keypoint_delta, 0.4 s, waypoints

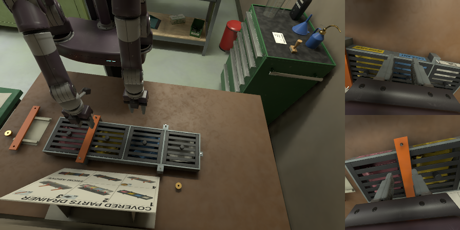R -329 709 375, 0 100 -1, 100 0 -9, 44. L -103 672 438, 0 100 0, 100 0 -9, 42. Base. Camera 812, 7 85 53, 100 -8 0

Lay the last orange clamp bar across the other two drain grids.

R470447521499499500499500502 L499500501501499499501499499
